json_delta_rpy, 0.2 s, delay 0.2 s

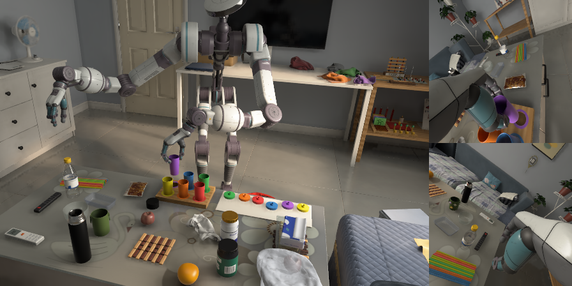R 520 -852 354, 7 -1 -100, 96 -25 7, 27, tips 21 25 153, 22 90 154, 9 54 93. L 604 -266 187, 1 0 -100, -38 92 0, 45, tips 21 -24 153, 30 -90 154, 5 -88 154. Camera 2145 -167 967, -91 7 -41, 6 100 3

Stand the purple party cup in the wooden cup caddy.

{"right": {"position": {"x": -0.1, "y": 0.0, "z": 0.0}}, "left": {"position": {"x": 0.6, "y": 0.4, "z": -12.4}, "grip": 0.25}}
